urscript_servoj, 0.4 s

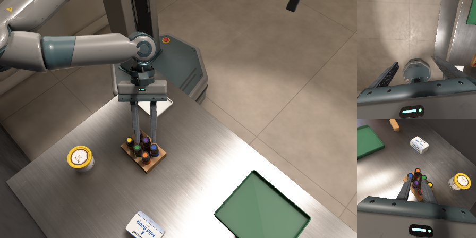R joints 106 92 -124 140 -143 91 108, 419 -580 79, 36 -53 -77, -83 -56 0, 34. L joints 114 3 -92 75 113 -96 72, 598 -79 324, 0 0 -100, 0 -100 0, 128. Torso joints 610. Camera 696 -818 841, -27 40 -88, 83 56 0
servoj([1.8563, 1.6119, -2.1660, 2.4428, -2.4918, 1.5923, 1.8880]) # right
rq_move(187) # right
servoj([1.9848, 0.0596, -1.5991, 1.3058, 1.9709, -1.6735, 1.2638]) # left
rq_move(0) # left
set_torso([0.610])

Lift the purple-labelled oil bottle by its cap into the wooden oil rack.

servoj([1.9287, 1.6385, -2.0415, 2.4752, -2.3565, 1.6913, 1.7922]) # right
